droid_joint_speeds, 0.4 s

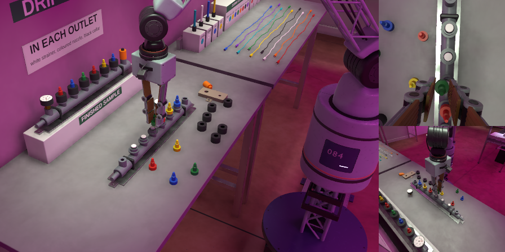R joints 54 36 106 1 38 -49, 468 -602 124, 1 1 -100, -10 -99 -1, 26. Torso joints 132. Base. Camera 1437 -3 919, -73 -35 -59, -46 89 4

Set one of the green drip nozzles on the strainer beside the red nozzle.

[0.03, 0.01, -0.04, 0.00, 0.02, -0.03, 0.87, 0.000, 0.000, 0.000, 0.000]
